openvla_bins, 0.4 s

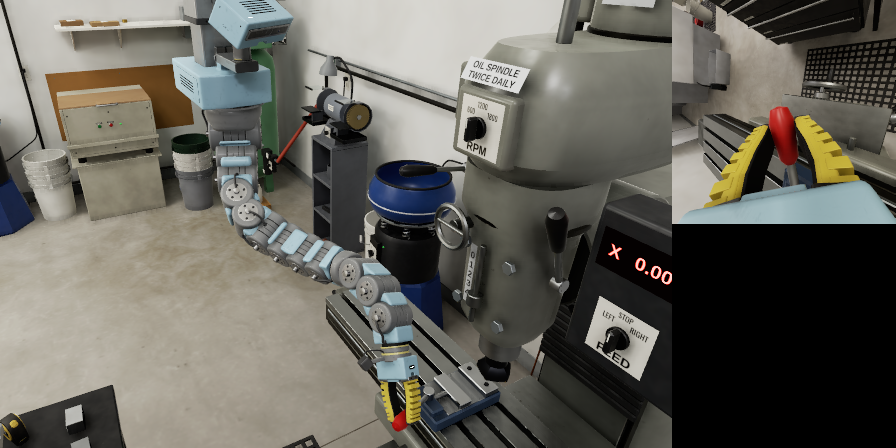R 148 426 1071, 11 97 -20, -70 22 68, 26. Base. Camera 1869, 1 -88 -47

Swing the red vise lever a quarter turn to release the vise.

152 135 118 123 74 110 37 128 128 128
